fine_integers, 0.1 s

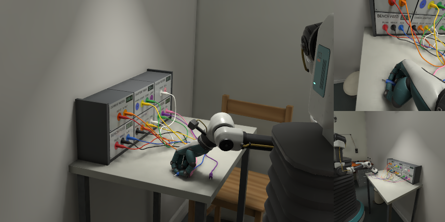R 386 -301 0, 29 37 -88, 62 -78 -12, 0, tips 18 35 106, 18 57 108, 7 44 68, -10 40 60, -21 40 55. Base. Camera 393 963 621, 3 -95 -30, -100 -4 2
38580,-30052,-31,-26709,-8861,-5835,35,1763,3480,10571,1848,5675,10783,667,4355,6813,-986,4042,6032,-2106,3988,5472,0,0,0

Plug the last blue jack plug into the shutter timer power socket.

40121,-30656,-43,-26706,-8863,-5837,0,1784,3681,10541,1886,5477,10732,665,4354,6610,-989,4146,5909,-2096,4095,5321,23,-7,3
